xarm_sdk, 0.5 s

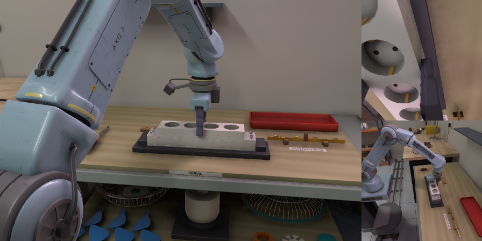R 610 -154 74, -1 0 -100, 100 0 -1, 57. Base. Camera -241 -236 367, 94 15 -32, 16 -99 -1
arm.set_servo_cartesian([609.5, -154.3, 73.6, -179.7, 0.0, 90.0])
arm.set_gripper_position(678)
base.move(0.0, 0.0, 0.0)

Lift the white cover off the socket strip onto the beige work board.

arm.set_servo_cartesian([609.5, -154.3, 84.4, -179.6, 0.0, 90.0])
arm.set_gripper_position(564)
